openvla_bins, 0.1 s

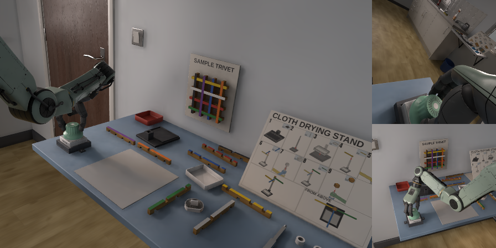R -460 9 1195, -10 91 41, -99 -10 -2, 47, tips 22 22 149, 31 88 150, 8 88 150, -13 52 68. Base. Camera 1421, 9 -91 -40

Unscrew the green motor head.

128 128 128 128 128 128 104 128 128 128 128 128 128 128 128 128 128 128 128 128 128 128
